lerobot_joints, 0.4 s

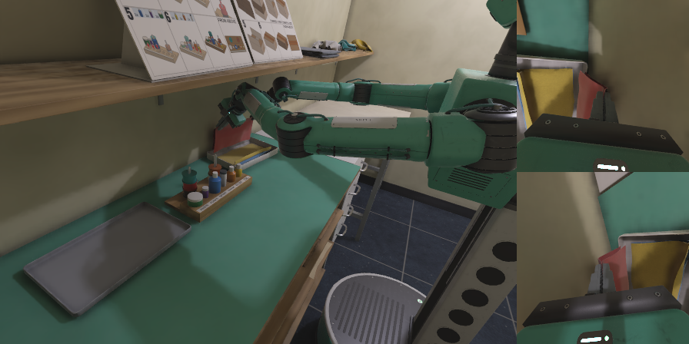R joints 79 22 -80 67 -134 66 -32, 860 -157 149, 63 -7 -77, -77 10 -63, 2. L joints 77 11 -74 53 48 -60 -51, 889 63 149, 63 -8 -77, 76 -10 64, 3. Torso joints 605. Base. Camera 231 948 546, 40 -78 -48, -86 -50 10
{"right_j1.pos": 78.6, "right_j2.pos": 22.2, "right_j3.pos": -80.3, "right_j4.pos": 66.6, "right_j5.pos": -134.0, "right_j6.pos": 66.2, "right_j7.pos": -32.5, "right_grip.pos": 2, "left_j1.pos": 77.1, "left_j2.pos": 10.6, "left_j3.pos": -74.3, "left_j4.pos": 53.3, "left_j5.pos": 47.7, "left_j6.pos": -60.3, "left_j7.pos": -50.6, "left_grip.pos": 2, "t1.pos": 604.8, "forward.pos": 0.0, "left.pos": 0.0, "turn_left.pos": 0.0}

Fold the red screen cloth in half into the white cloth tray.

{"right_j1.pos": 78.6, "right_j2.pos": 22.2, "right_j3.pos": -80.3, "right_j4.pos": 66.7, "right_j5.pos": -134.1, "right_j6.pos": 66.2, "right_j7.pos": -32.4, "right_grip.pos": 0, "left_j1.pos": 77.1, "left_j2.pos": 10.6, "left_j3.pos": -74.3, "left_j4.pos": 53.4, "left_j5.pos": 47.6, "left_j6.pos": -60.3, "left_j7.pos": -50.5, "left_grip.pos": 0, "t1.pos": 604.8, "forward.pos": 0.0, "left.pos": 0.0, "turn_left.pos": 0.0}
